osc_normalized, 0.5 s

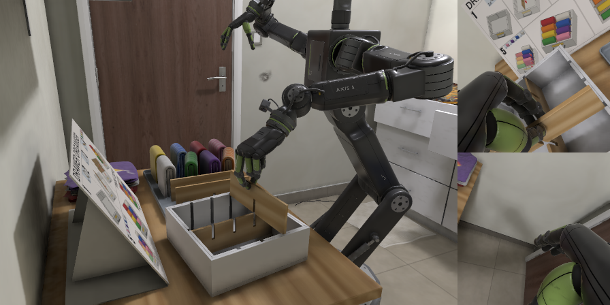R 364 -187 425, 0 0 -100, 100 0 0, 96, tips 15 -12 123, 21 106 124, 4 106 125, -13 107 122, -28 104 102. L 403 535 147, 6 6 -100, -90 -42 -8, 1, tips 15 -38 124, 24 -54 126, 6 -54 125, -10 -43 56, -22 -42 50. Base. Camera 507 1311 488, -7 -94 -32, -100 7 0

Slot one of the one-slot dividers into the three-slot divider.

[0.000, 0.000, 0.000, 0.000, 0.000, 0.000, -1.00, 0.000, 0.000, 0.000, 0.000, 0.000, 0.000, 0.000, 0.000, 0.000, 0.000, 0.000, 0.000, 0.000, 0.000, 0.000, 0.003, -0.004, -0.081, 0.000, 0.000, 0.000, 1.00, 0.000, 0.000, 0.000, 0.000, 0.000, 0.000, 0.000, 0.000, 0.000, 0.000, 0.000, 0.000, 0.000, 0.000, 0.000, 0.000, 0.000, 0.000]
